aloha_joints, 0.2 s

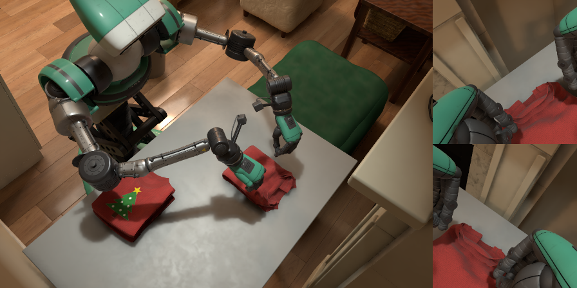R joints 101 28 -73 83 65 -70 52, 671 -25 893, -5 22 -98, 99 13 -2, 0, tips 14 43 123, 22 52 126, 3 50 125, -13 51 122, -27 53 110. L joints 90 34 -56 81 65 -74 31, 682 106 894, -7 -21 -98, -97 23 2, 0, tips 15 -48 120, 24 -53 126, 4 -46 123, -13 -50 122, -28 -53 109. Torso joints 126. Base. Camera 899 -602 1952, -30 47 -83, 80 60 5
[1.579, 0.585, -0.977, 1.420, 1.135, -1.300, 0.535, 0.00, 0.015, -0.048, 0.120, 0.024, -0.053, 0.126, 0.004, -0.046, 0.123, -0.013, -0.050, 0.122, -0.028, -0.053, 0.109, 1.770, 0.491, -1.281, 1.446, 1.130, -1.226, 0.900, 0.00, 0.014, 0.043, 0.123, 0.022, 0.052, 0.126, 0.003, 0.050, 0.125, -0.013, 0.051, 0.122, -0.027, 0.053, 0.110, 0.126, 0.000, 0.000, 0.000]

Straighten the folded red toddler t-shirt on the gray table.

[1.582, 0.571, -0.977, 1.391, 1.134, -1.289, 0.521, 0.00, 0.012, -0.037, 0.122, 0.024, -0.058, 0.127, 0.002, -0.056, 0.126, -0.013, -0.057, 0.122, -0.029, -0.059, 0.110, 1.769, 0.479, -1.281, 1.418, 1.132, -1.219, 0.884, 0.00, 0.014, 0.037, 0.123, 0.022, 0.057, 0.126, 0.003, 0.056, 0.126, -0.013, 0.056, 0.122, -0.028, 0.058, 0.110, 0.126, 0.000, 0.000, 0.000]
